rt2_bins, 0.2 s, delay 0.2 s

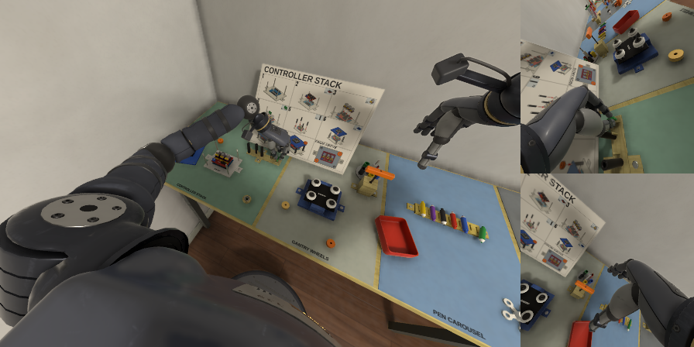R 524 -158 1093, 0 0 -100, 100 0 0, 96, tips 15 -12 123, 21 106 124, 4 106 125, -13 107 122, -28 104 102. L 555 178 856, 1 -5 -100, -26 96 -5, 0, tips 15 -39 125, 16 -56 126, 6 -43 74, -10 -40 66, -21 -39 60. Head 27 53. Camera 116 34 1360, 53 27 -80, 45 -89 0

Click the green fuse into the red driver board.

0 128 128 128 128 128 128 0 128 128 128 128 128 128 128 128 128 128 128 128 128 128 128 128 128 132 128 128 128 255 128 127 128 128 129 128 128 128 127 128 128 127 128 128 128 128 128
